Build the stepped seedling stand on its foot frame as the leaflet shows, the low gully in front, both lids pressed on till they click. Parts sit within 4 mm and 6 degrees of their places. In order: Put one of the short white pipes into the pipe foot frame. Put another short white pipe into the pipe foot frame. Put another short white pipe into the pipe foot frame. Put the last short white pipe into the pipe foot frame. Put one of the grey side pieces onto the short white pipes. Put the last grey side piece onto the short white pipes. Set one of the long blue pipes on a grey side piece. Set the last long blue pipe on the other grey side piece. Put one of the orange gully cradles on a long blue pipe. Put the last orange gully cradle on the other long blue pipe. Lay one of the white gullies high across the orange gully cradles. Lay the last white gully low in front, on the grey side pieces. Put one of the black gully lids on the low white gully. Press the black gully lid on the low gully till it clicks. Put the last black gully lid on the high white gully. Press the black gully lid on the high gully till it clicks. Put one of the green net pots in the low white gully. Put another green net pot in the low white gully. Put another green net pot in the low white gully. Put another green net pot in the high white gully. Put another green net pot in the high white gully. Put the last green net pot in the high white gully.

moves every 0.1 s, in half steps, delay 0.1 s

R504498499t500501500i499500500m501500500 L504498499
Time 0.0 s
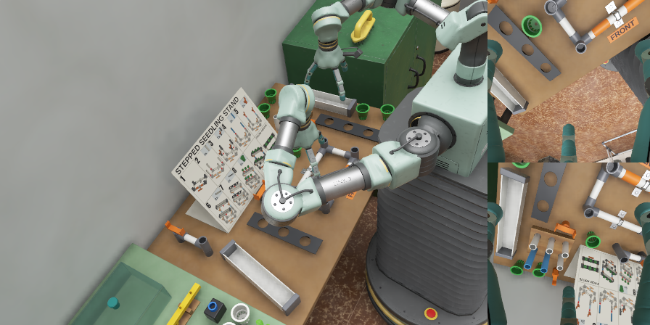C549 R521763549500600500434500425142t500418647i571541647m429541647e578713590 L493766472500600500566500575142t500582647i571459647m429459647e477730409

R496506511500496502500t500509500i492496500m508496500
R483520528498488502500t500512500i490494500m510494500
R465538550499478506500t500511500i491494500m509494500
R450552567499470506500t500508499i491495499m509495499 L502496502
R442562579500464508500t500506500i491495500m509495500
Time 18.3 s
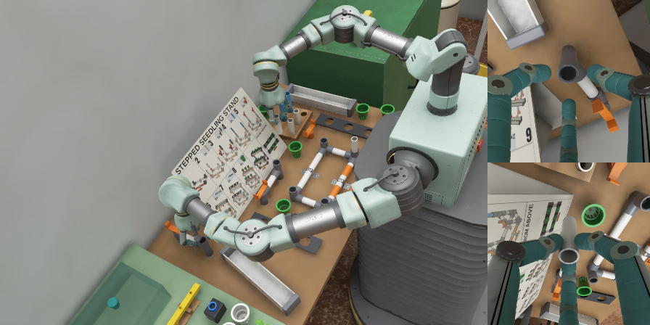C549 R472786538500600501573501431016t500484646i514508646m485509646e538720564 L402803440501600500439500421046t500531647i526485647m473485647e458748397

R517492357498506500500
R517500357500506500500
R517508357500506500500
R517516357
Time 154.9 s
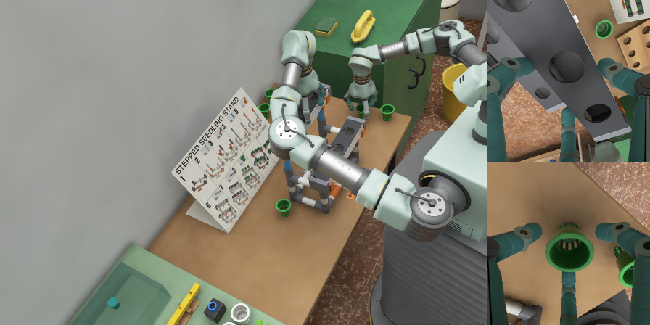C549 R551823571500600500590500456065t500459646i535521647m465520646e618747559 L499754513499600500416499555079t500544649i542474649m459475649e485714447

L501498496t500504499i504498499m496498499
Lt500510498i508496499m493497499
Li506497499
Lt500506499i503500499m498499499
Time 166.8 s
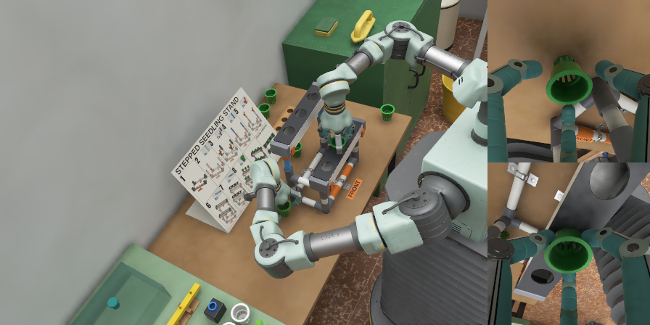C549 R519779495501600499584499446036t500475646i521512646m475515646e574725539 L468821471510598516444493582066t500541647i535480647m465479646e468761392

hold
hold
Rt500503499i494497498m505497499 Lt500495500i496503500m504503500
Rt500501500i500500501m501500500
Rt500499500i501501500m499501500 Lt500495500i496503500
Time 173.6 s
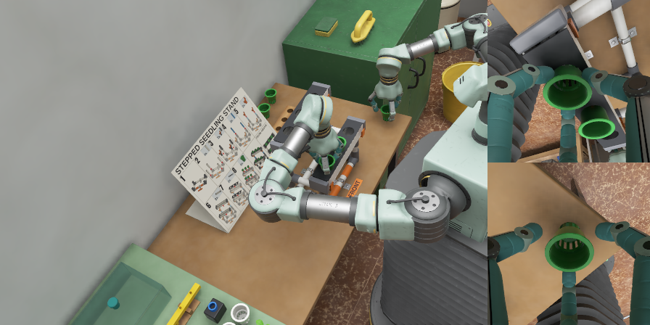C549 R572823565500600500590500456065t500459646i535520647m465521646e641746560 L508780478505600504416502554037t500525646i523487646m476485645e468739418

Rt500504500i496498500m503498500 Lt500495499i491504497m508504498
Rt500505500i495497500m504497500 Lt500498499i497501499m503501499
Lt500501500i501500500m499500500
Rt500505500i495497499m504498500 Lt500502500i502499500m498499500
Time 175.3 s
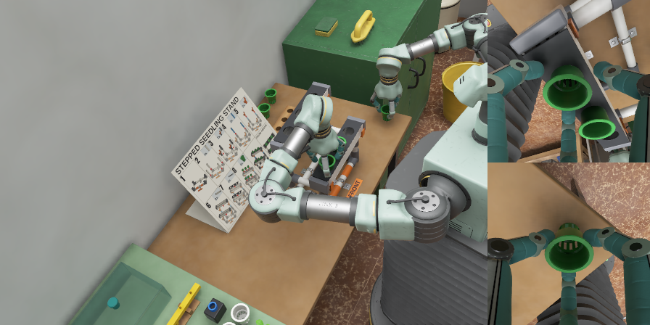C549 R572823565500600500590500456037t500474646i523513646m476514646e641746560 L508780478505600504416502554062t500539646i534481646m467480646e468739418

R484418477500502500500 L504444468
R474402465 L506438443
R462392452500504500500 L499438418
R456390441 L488444400
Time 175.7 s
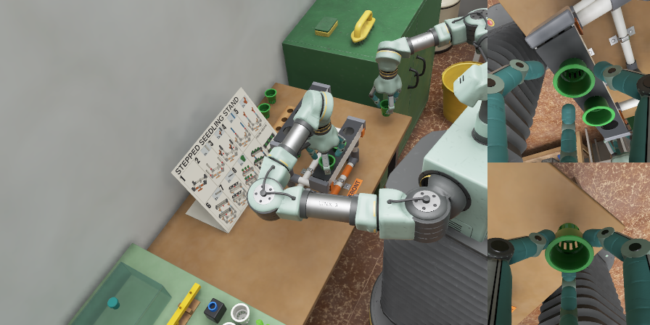C549 R571812563500600500590500456037t500475646i522513646m476514646e640741560 L508773474505600504416502554062t500539646i534481646m466480646e468735416

R450390435500504500500 L468454401
R444392428500504500500 L448464412
R441396427500504500500 L423476436
R438400423499504498500 L404486457
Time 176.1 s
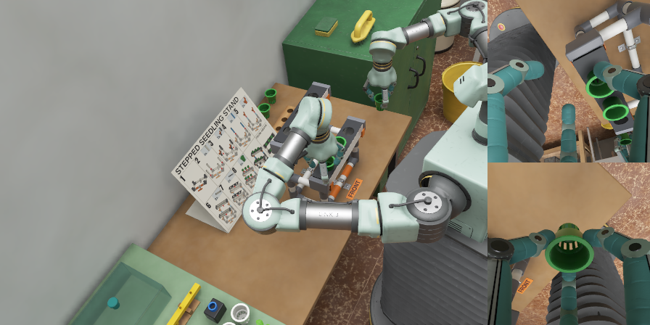C549 R563795553499600500589501454037t500475646i522513646m476514646e633732561 L504765459505600505416501554062t500539646i534481646m466480646e465730401

R438404421499504498500 L403500478
R437408419499506498500 L413512492
R437412417500506500500 L444514498
R434416414500506500500
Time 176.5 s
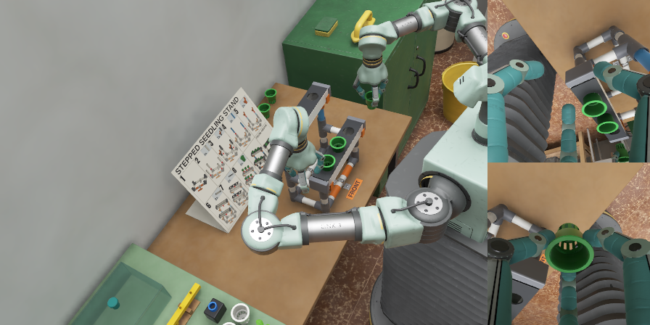C549 R552779540500600500588500452037t500475646i522513646m476514646e620724560 L489764454505600504416502554062t500539646i534481646m466480646e465728388

R431422411500506500500
R430430409
R431448411500504500500 L502498499
R436468416498504501500
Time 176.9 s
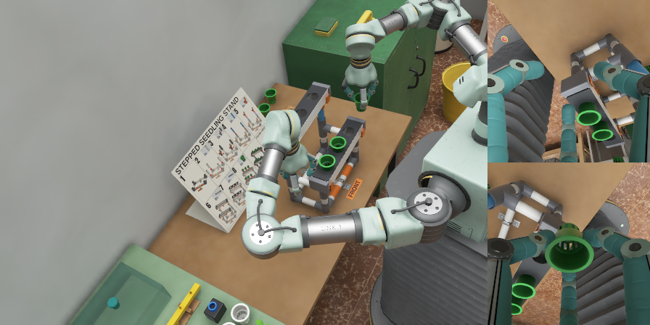C549 R541766526500600500586500449037t500475646i522513646m476514646e604715555 L485766454505600504416502554062t500539646i534481646m466480646e465728387

R447496431499504502500
R459520449501504502500
R477542469
R489552482
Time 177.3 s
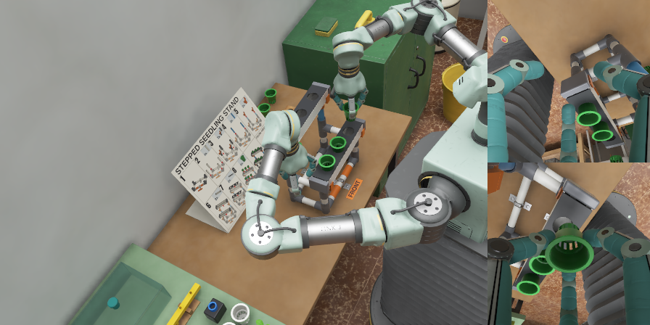C549 R531764514500600500585500447037t500475646i522513646m476514646e592714549 L485766454505600504416502554062t500539646i534481646m466480646e465728387

R497542490
hold
hold
R504500499
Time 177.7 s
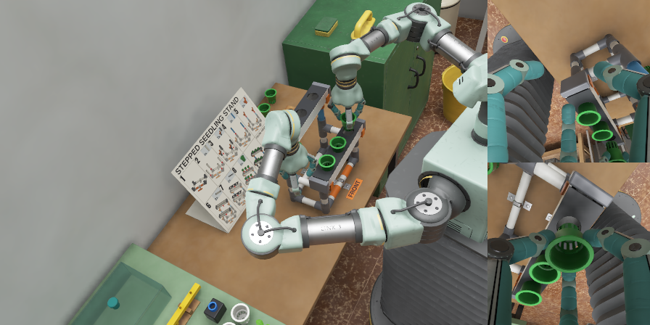C549 R529771511500600501584500446037t500475646i522513646m476514646e589719548 L485766454505600504416502554062t500539646i534481646m466480646e465728387

hold
R504498501
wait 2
R505498503 L507496502
R507498504
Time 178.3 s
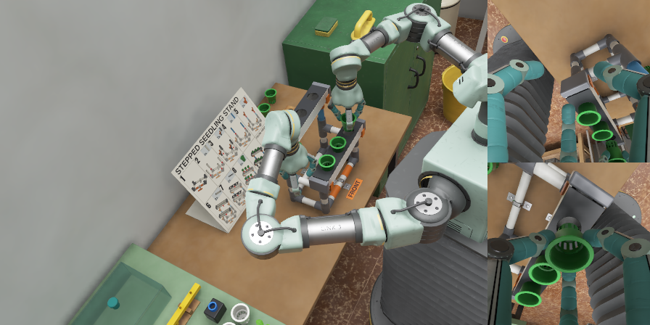C549 R529771511500600501584500446037t500475646i522513646m476514646e589719548 L485766454505600504416502554062t500539646i534481646m466480646e465728387

hold
hold
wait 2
R499504498496500499500
R499512496
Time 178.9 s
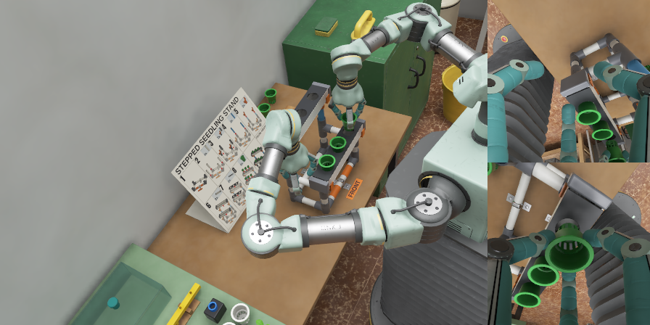C549 R530771512500600501584500446037t500475646i522513646m476514646e589719549 L485766454505600504416502554062t500539646i534481646m466480646e465728387

R499526496494500500500
R501536498
R502540499
R502536499500500500500
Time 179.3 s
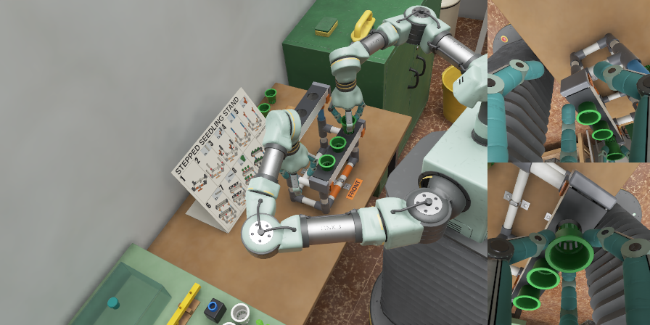C549 R529775511500600498584498446037t500475646i522513646m476514646e589722549 L485766454505600504416502554062t500539646i534481646m466480646e465728387

R504526499
hold
hold
hold
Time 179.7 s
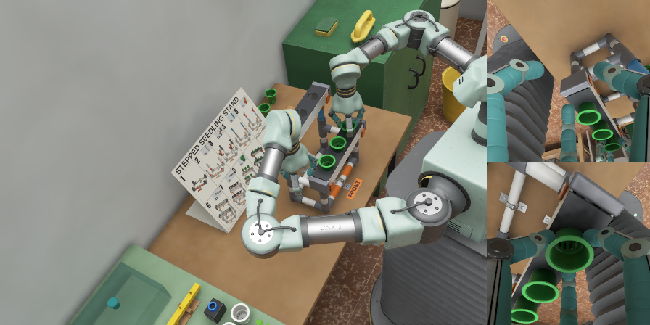C549 R529780511501600498584498446037t500475646i522513646m476514646e589725550 L485766454505600504416502554062t500539646i534481646m466480646e465728387

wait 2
Rt500504499i495497498m505497498
R502498501t500499500i500500501m501500500
Rt500498500i501501500m499501500
Rt500497500i502501500m498501500
Rt500496500i503502500m497502500
Rt500492500i508504500m493504500
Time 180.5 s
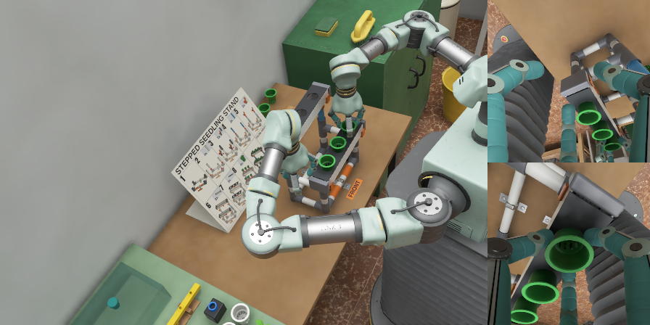C549 R529780511501600498584498446040t500473646i524514647m474515646e589725550 L485766454505600504416502554062t500539646i534481646m466480646e465728387

Rt500488500i511506500m490506500
R504496499m493504500
hold
hold
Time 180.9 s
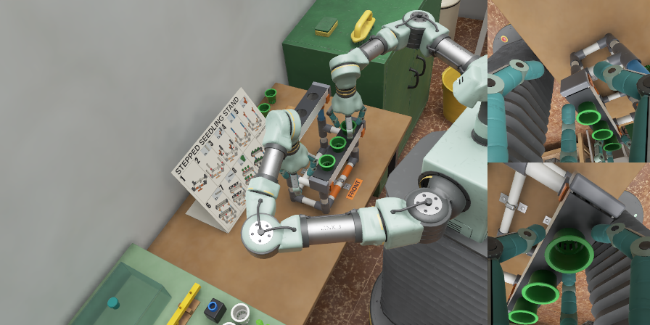C549 R529780511501600498584498446061t500461646i533519647m466520646e589725550 L485766454505600504416502554062t500539646i534481646m466480646e465728387

Rm499500500
hold
R504486499
R506468500
R519448503
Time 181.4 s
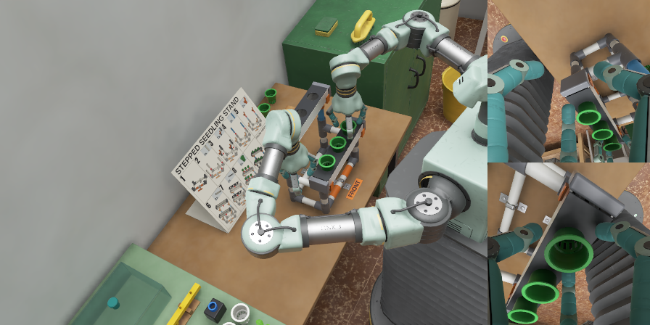C549 R529780511501600498584498446065t500459646i535520647m465520646e589725550 L485766454505600504416502554062t500539646i534481646m466480646e465728387

R540434510499500502500
R568428515
R592426521497502505500
R610430525497502505500e602478533
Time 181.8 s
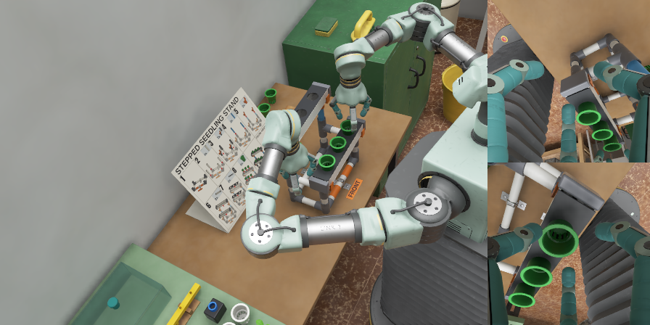C549 R534771513500600497584499446065t500459646i535520647m465520646e594719551 L485766454505600504416502554062t500539646i534481646m466480646e465728387

R619434528498502507500
R624440529497500505500
R626444529497500505500
R627448528497500505500
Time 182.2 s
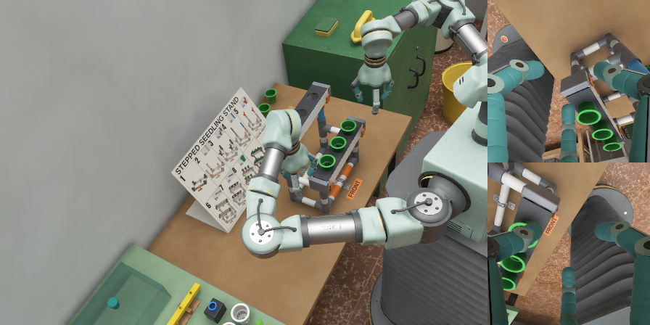C549 R552760517496600496584501446065t500459646i535520647m465520646e612716557 L486766454505600504416502554062t500539646i534481646m466480646e465728387

R627450528497500505500
R623454527497500505500
R612460526
R588470518499500502500
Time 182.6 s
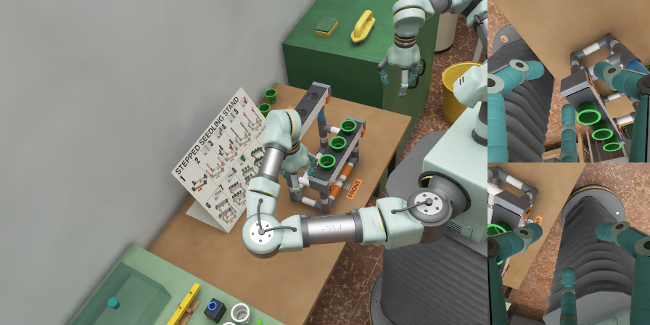C549 R573752522493600494584503446065t500459646i535520647m465520646e635714559 L486765454505600504416502554062t500539646i534481646m466480646e465728387

R552482509
hold
hold
hold
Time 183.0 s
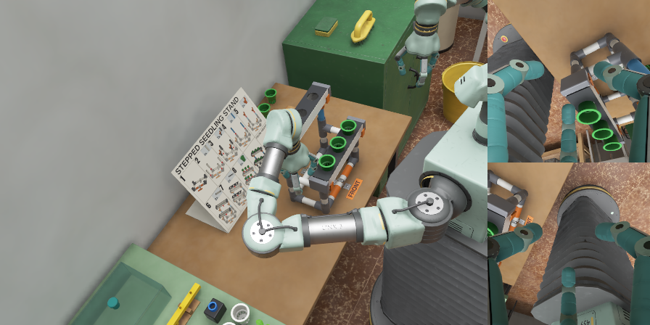C549 R584748525491599494584504446065t500459646i535520647m465520646e648714557 L486765454505600504416502554062t500539646i534481646m466480646e465728387

hold
hold
hold
hold
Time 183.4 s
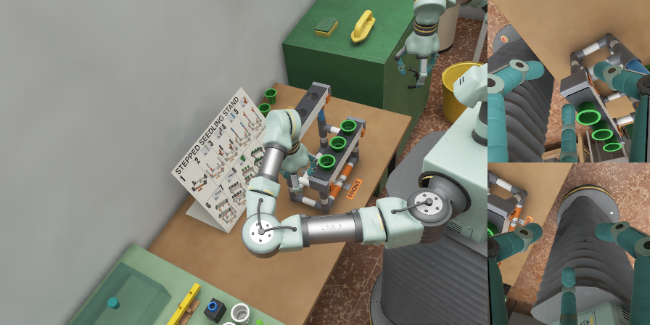C549 R583748525492599494584504445065t500459646i535520647m465520646e648714557 L486766454505600504416502554062t500539646i534481646m466480646e465728387

R501498496
hold
hold
hold
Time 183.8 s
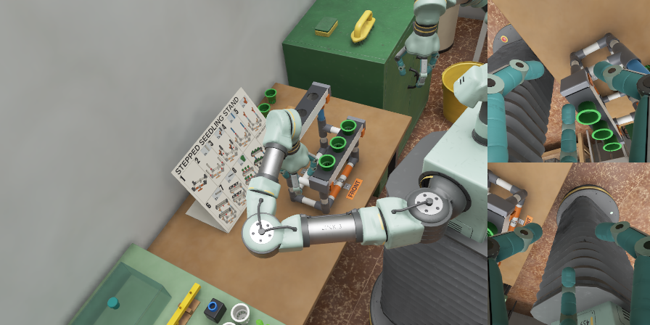C549 R583748525492599494584504446065t500459646i535520647m465520646e648714557 L486765454505600504416502554062t500539646i534481646m466480646e465728387

hold
B500499502
B500497508
B500495517
R502498500 B500492526
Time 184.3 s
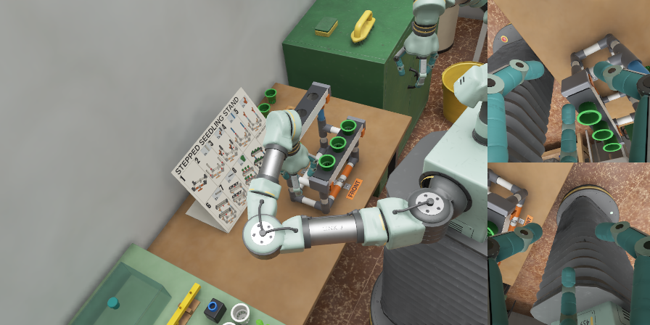C549 R582748525492599494585504447065t500459646i535520647m465520646e647714558 L486766453505600504415502553062t500539646i534481646m466480646e466728386

B500488535
B500485544
B500483552
B501481559
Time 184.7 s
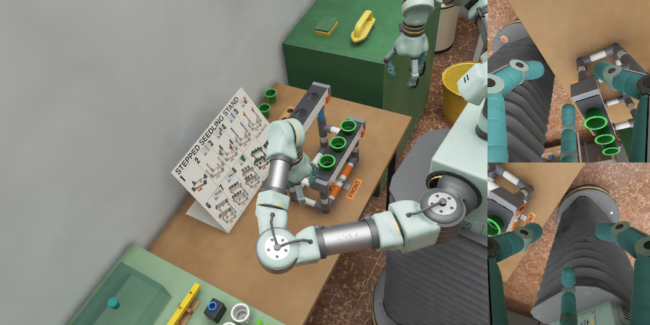C549 R575748526492599493590504456065t500459646i535520647m465520646e637714565 L487766444504600505410502543062t500539646i534481646m466480646e473728377

B501479566
B501477572
B501476576
B501474580
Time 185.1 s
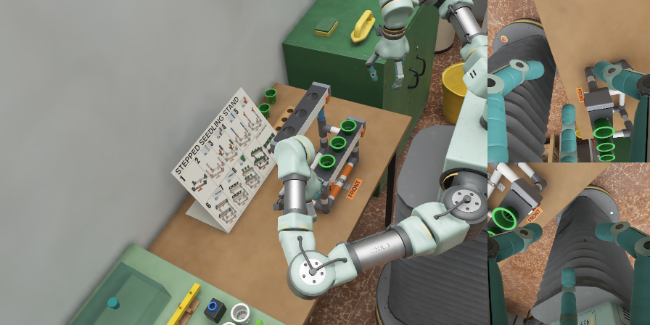C549 R562748526494599491597504474065t500459646i535520647m465520646e616714575 L491766428503600506403502525062t500539646i534481646m466480646e489728360

B501473583
B501472585
B502472586
B502472587
